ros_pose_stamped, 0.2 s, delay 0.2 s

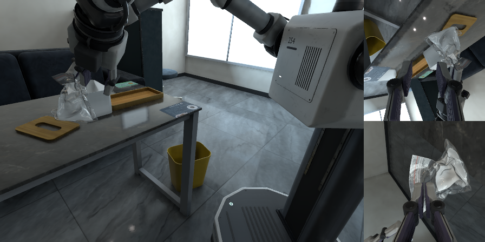R 756 20 965, 30 72 -62, -25 -57 -78, 2. L 640 159 983, 35 -55 -76, 91 2 41, 35. Camera 479 547 1096, -3 -89 -45, -100 2 4
right_pose: {position: {x: 0.7559, y: 0.0195, z: 0.9650}, orientation: {x: -0.883, y: 0.179, z: -0.084, w: 0.426}}
right_gripper: {position: 0.0015}
left_pose: {position: {x: 0.6397, y: 0.1586, z: 0.9833}, orientation: {x: 0.699, y: 0.624, z: -0.056, w: 0.343}}
left_gripper: {position: 0.0353}

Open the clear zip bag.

right_pose: {position: {x: 0.7730, y: 0.0291, z: 0.9060}, orientation: {x: -0.871, y: 0.215, z: -0.105, w: 0.430}}
right_gripper: {position: 0.0000}
left_pose: {position: {x: 0.6524, y: 0.1529, z: 0.9498}, orientation: {x: 0.801, y: 0.521, z: -0.009, w: 0.294}}
